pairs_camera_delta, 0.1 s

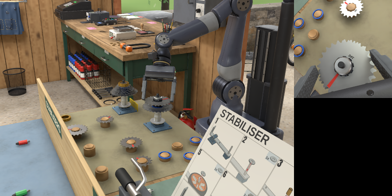R 40 -1 1226, -11 96 -25, -98 -7 19, 97. Base. Camera 1457, -1 -93 -37

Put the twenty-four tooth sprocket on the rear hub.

position x=+0 y=+5 z=+2 rotation rx=+0.0 ry=+0.0 rz=+0.1 grip=-15 | base forward=+0 left=+0 turn_left=+0.0
